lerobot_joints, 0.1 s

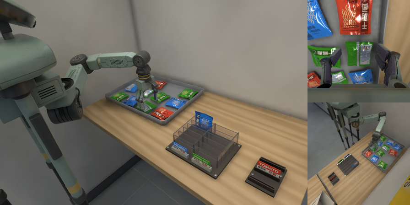R joints -55 97 80 123 79 94 25, 621 -48 874, 0 0 -100, -100 6 0, 92. Torso joints 618. Base. Camera 41 -764 1438, 55 65 -53, 70 -70 -12
{"j1.pos": -55.4, "j2.pos": 97.2, "j3.pos": 80.5, "j4.pos": 123.0, "j5.pos": 78.8, "j6.pos": 93.8, "j7.pos": 24.9, "grip.pos": 77, "t1.pos": 618.4, "forward.pos": 0.0, "left.pos": 0.0, "turn_left.pos": 0.0}

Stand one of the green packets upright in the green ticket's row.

{"j1.pos": -55.5, "j2.pos": 96.2, "j3.pos": 82.4, "j4.pos": 123.6, "j5.pos": 80.7, "j6.pos": 92.7, "j7.pos": 24.7, "grip.pos": 77, "t1.pos": 618.3, "forward.pos": 0.0, "left.pos": 0.0, "turn_left.pos": 0.0}
